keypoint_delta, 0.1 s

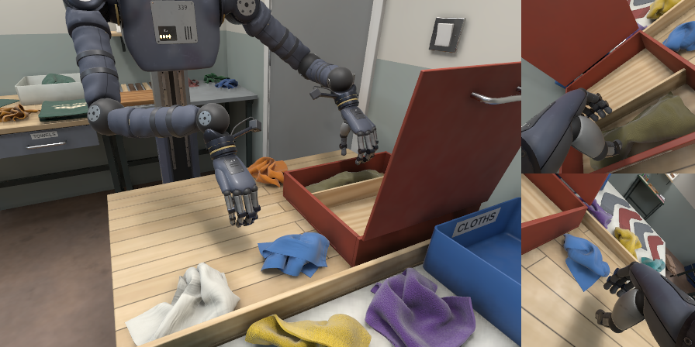R -36 419 608, -1 100 1, 54 2 -84, 38, tips 15 20 124, 21 74 125, 4 73 125, -12 74 122, -28 76 109. L 267 377 843, 0 100 0, -48 0 88, 50, tips 15 -14 124, 21 -79 125, 4 -79 125, -13 -79 122, -27 -82 110. Base. Camera 1304, 0 46 89, 100 -1 0

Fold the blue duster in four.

R531517499498499503503499495t500500500i500500500m500500500r500500500l500500500 L500500500498500504502500496t500500500i500500500m500500500r500500500l500500500 B500500500
